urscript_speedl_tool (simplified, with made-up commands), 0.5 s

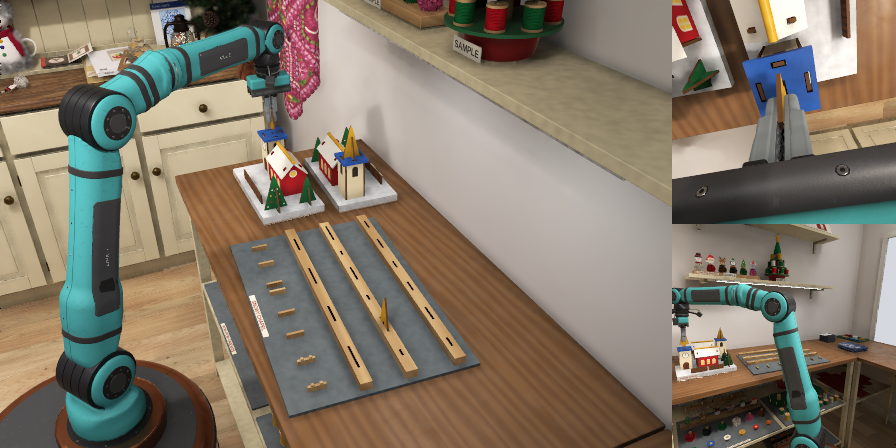R -195 704 1653, 0 100 0, -92 0 -39, 4. Base. Camera 893, -1 54 84, 100 2 0

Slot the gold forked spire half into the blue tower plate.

speedl(in_tool([-0.001, 0.000, 0.025, 0.00, 0.00, 0.00]), a=5)
rq_move(255)
set_base([0.000, 0.000, 0.000])
